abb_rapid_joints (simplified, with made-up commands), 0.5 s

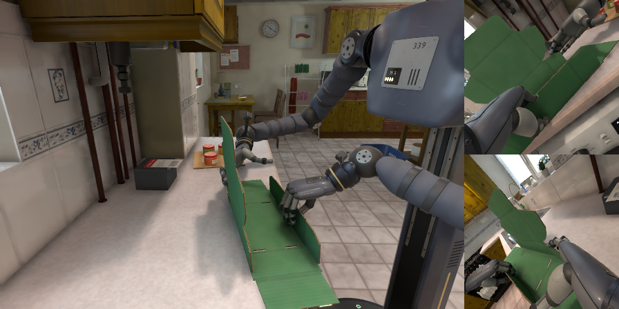R joints 3 40 -14 92 110 -58 1, 442 -169 991, -31 90 -32, 95 29 -12, 96, tips 15 -36 106, 18 121 112, 5 129 109, -12 131 104, -30 123 86. L joints 7 26 -58 122 -18 -65 47, 397 16 935, 26 -7 -96, -90 35 -27, 0, tips 15 -40 123, 20 -54 124, 4 -50 125, -12 -47 120, -27 -51 109. Torso joints 846. Base. Camera 680 547 1305, -22 -92 -32, -97 24 -1
T_ROB_R: MoveAbsJ [2.9,39.6,-14.1,91.8,109.8,-58.1,0.5], v10, fine, tool0;
T_ROB_R: g_MoveTo 96.0;
T_ROB_R: Set_thumb [14.7,-36.1,106.4];
T_ROB_R: Set_index [17.8,121.1,112.2];
T_ROB_R: Set_middle [5.3,129.0,109.2];
T_ROB_R: Set_ring [-12.5,130.6,104.4];
T_ROB_R: Set_little [-30.2,123.2,85.6];
T_ROB_L: MoveAbsJ [7.4,25.6,-58.0,121.5,-17.6,-64.9,46.9], v10, fine, tool0;
T_ROB_L: g_MoveTo 0.0;
T_ROB_L: Set_thumb [15.1,-40.4,122.9];
T_ROB_L: Set_index [20.5,-54.4,124.4];
T_ROB_L: Set_middle [3.7,-49.7,124.8];
T_ROB_L: Set_ring [-12.1,-47.3,120.3];
T_ROB_L: Set_little [-27.1,-50.6,109.3];
Set_torso [846.1];
Set_base [0.0,0.0,0.0];

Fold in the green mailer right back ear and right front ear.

T_ROB_R: MoveAbsJ [6.1,39.1,-16.0,86.7,116.2,-63.4,15.0], v50, fine, tool0;
T_ROB_R: Set_thumb [14.4,-35.9,107.3];
T_ROB_R: Set_index [12.4,128.8,106.3];
T_ROB_R: Set_middle [4.2,129.9,108.5];
T_ROB_R: Set_ring [-12.6,130.8,104.3];
T_ROB_R: Set_little [-31.0,124.9,83.1];
T_ROB_L: MoveAbsJ [7.7,25.0,-58.1,119.3,-17.4,-63.6,47.2], v20, fine, tool0;
T_ROB_L: Set_thumb [18.8,-69.1,108.7];
T_ROB_L: Set_index [19.9,-40.0,117.9];
T_ROB_L: Set_middle [5.2,-42.5,120.7];
T_ROB_L: Set_ring [-11.7,-45.5,119.4];
T_ROB_L: Set_little [-27.0,-50.6,109.3];
Set_torso [845.2];
Set_base [0.1,0.0,0.0];
